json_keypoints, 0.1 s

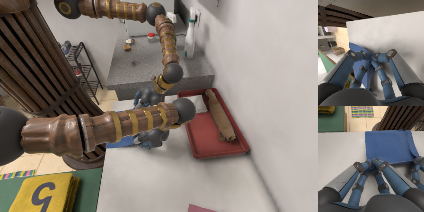R 610 -182 856, -63 -12 -77, 27 89 -36, 0, tips 0 -7 181, 11 1 183, -2 12 182, -12 3 180. L 542 -18 848, -58 -18 -80, 24 89 -38, 5, tips 0 14 174, 12 -1 174, -2 -11 174, -10 3 173. Base. Camera 834 -444 1419, -26 62 -74, 94 33 -5
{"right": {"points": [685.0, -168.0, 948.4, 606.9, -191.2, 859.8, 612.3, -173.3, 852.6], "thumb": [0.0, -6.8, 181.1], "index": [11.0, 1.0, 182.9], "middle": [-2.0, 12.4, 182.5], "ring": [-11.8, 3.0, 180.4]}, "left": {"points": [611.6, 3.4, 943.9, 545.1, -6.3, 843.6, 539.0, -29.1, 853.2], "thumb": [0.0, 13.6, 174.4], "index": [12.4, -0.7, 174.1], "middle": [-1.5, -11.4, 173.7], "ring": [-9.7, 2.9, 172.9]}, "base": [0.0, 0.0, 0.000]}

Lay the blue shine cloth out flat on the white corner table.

{"right": {"points": [701.3, -161.1, 947.8, 622.8, -184.6, 859.6, 628.2, -166.8, 852.3], "thumb": [0.0, 18.2, 165.5], "index": [-25.9, -0.3, 157.0], "middle": [-0.3, -25.1, 155.8], "ring": [21.3, -0.5, 157.6]}, "left": {"points": [627.4, 11.1, 942.4, 559.5, -2.1, 843.8, 554.7, -19.9, 851.6], "thumb": [0.0, 2.7, 167.4], "index": [-5.9, 0.3, 161.4], "middle": [-0.1, 6.2, 161.8], "ring": [5.1, -0.1, 161.9]}}
